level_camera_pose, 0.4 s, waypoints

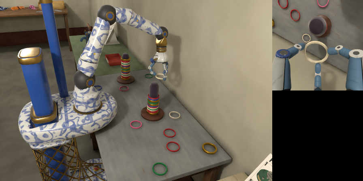R 161 585 1141, 5 99 -12, -32 13 94, 62, tips 0 -47 149, 30 19 134, -29 18 133. Base. Camera 837, 1 52 85, 100 -2 0
R540646535505599488468513594062t500500500i500500500m500500500 B500500500

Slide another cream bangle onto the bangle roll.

R530644523504599488469513594047t500508499i496495498m503499499
